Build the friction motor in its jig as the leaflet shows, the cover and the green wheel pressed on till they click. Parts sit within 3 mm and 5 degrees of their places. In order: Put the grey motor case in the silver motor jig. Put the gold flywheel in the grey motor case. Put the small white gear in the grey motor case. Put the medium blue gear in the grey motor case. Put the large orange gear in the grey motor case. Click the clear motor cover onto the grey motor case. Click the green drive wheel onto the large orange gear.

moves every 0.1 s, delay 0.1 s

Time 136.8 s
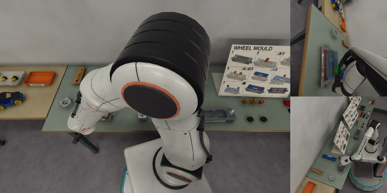C557 R442675343536586537428500569023t522535654i524594657m509564589r486561580l469559572e505535279

R501495500t498495505m500499508r500498505
R501491500t500498501i499505501m500500508r500496506l501497508
R501486500m500500508r500498507l500499505
R501478498m500499507r500499506l500500504
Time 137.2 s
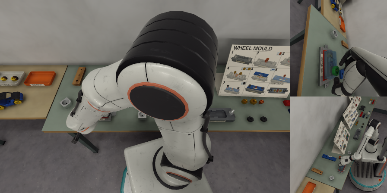C557 R442673343535586537428500569031t522530658i523603659m509563598r486557586l469556579e507534278

R501472495m500499506r500501505l501500502
R501470487r500500503l501500502
R501470480r500500503l501500502
R501474479t501500500l500500502
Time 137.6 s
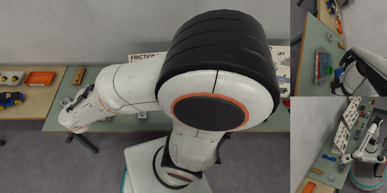C557 R442661339535586537428500569030t522530657i523602658m509562605r486557592l469556582e517532274

R501478482
R501483486l501499501
R501487490
R500494495
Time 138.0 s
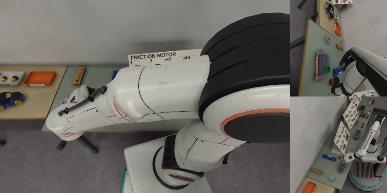C556 R442652332535586537427499569030t523530657i523602658m509562605r486557594l470555584e527531271

R500498498
R501500500
hold
hold
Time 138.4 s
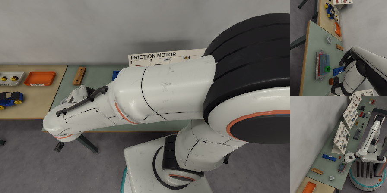C557 R442651331536586537428500569030t523530657i523602658m509562605r486557594l470555584e528531271

hold
hold
hold
hold
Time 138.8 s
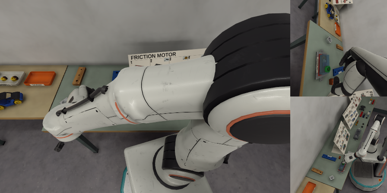C557 R442651331536586537428500569030t523530657i523602658m509562605r486557594l470555584e528531271

hold
hold
hold
hold
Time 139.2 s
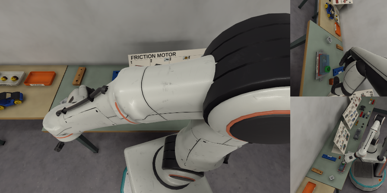C557 R442651331536586537428500569030t523530657i523602658m509562605r486557594l470555584e528531271

done
